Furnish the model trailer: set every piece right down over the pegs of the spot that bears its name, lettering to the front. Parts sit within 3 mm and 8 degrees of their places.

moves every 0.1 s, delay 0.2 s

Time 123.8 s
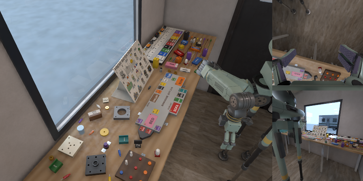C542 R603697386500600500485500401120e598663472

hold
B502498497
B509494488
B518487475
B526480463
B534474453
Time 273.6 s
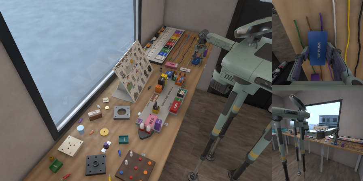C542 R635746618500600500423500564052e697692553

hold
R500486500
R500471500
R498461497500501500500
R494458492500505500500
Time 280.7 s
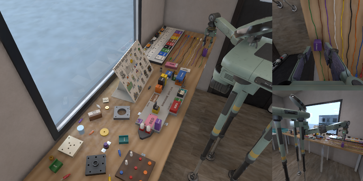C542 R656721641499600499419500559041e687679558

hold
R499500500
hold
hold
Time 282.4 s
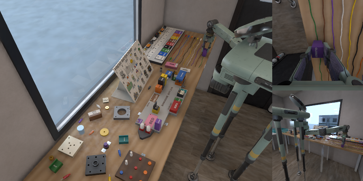C542 R657735642500600500418500557032e689686558

hold
R500500500500500500490
hold
hold
hold
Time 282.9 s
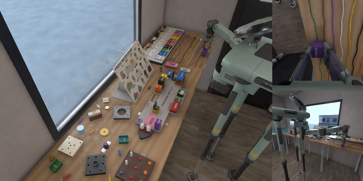C542 R657735642500600500418500557031e689686558

hold
R500486500
R500471500
R497460496
R492459490
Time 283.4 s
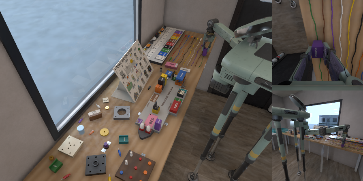C542 R657731642500600500418500557031e689685558

R480467476
R468479461500499500500
R460487451
R458492449499499501500
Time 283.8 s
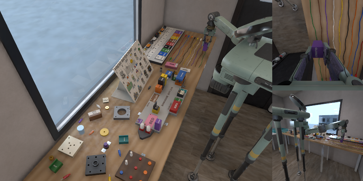C542 R651716634500600500418500557031e688677556

R457496447499498501500
R457497447
R456497446498498500500
R457498447498498500500
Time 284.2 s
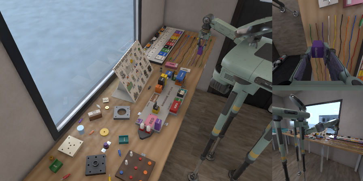C542 R633712612500600501416499555031e695673549

R457498448499498501500
R457497448499498501500e491488502
R457497448e486485505
R455498447499498501500e482484508
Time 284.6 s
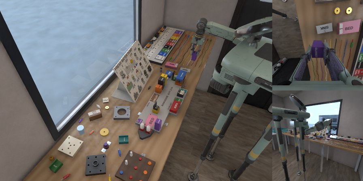C542 R615711589500600501415500552031e694670548

R456498447499498501500e477496518
R456497446499498501500e471500523
R456497447499498501500
R457497449499498501500e459495523
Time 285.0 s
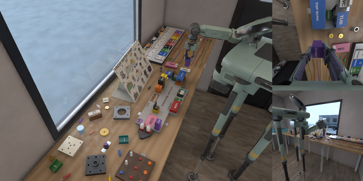C542 R597710566500600501413500550031e686664552

R456497447e450499527
R457498448499499500500e444499525
R458497449499498500500e438502523
R461498453e440501516
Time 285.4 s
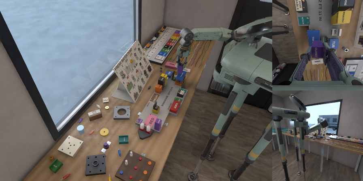C542 R579709543500600500412500548031e669662562

R469498462e449502511
R478498474e462506508
R489499488e481506505
Re495503502
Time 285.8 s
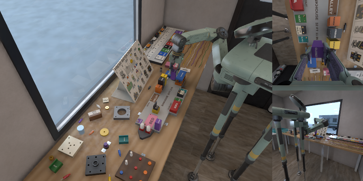C542 R564708525501600500411501546031e643662568

R500500500500500501500
hold
hold
B500503500
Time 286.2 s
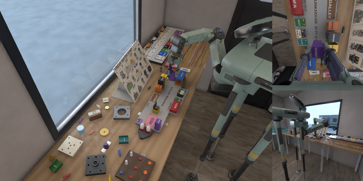C542 R563708523500600500411500546031e638663570

B499508500
R499500499 B498514500
B496519500
B496524500
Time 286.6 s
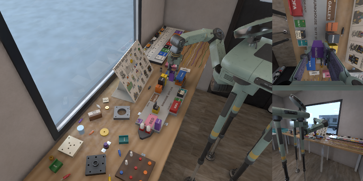C542 R561708522500600500411500546031e638663569

B495529500
B495533500
B494536500
B493539500
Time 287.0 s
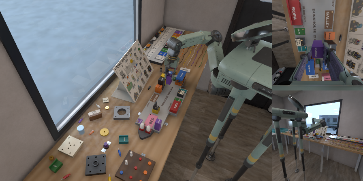C542 R555708512500600500411500546031e631663561

B493540500
B493542499
B493542499
B493543500
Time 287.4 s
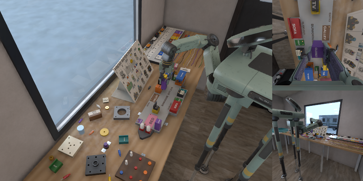C542 R544708498500600500411500546031e621663547

B493541500
B494539500
B494536500
B495534500
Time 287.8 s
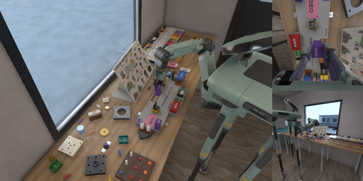C542 R533708484500600500411500546031e610663532

B495529500
B496525500
B496521500
B497516500
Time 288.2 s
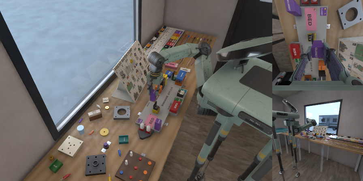C542 R525708472500600500411500546031e601663520

B498511500
hold
hold
hold
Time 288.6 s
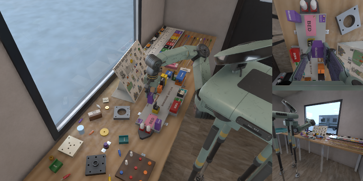C542 R521708467500600500411500546031e597663514

hold
hold
R492501491
R483503480e473495498
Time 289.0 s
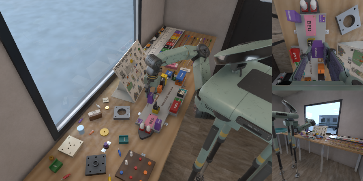C542 R521708468500600500411500546031e597663514

R473511468500499500500e452505501
R467520462e442511499
R467528462500498501500e440520498
R473531468e450519495
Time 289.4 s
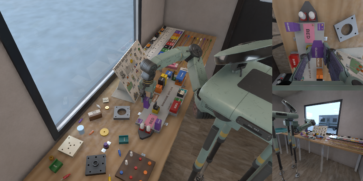C542 R513711457500600500411500546031e585663514

R484530481e473514498
R494526493
R500515499
hold
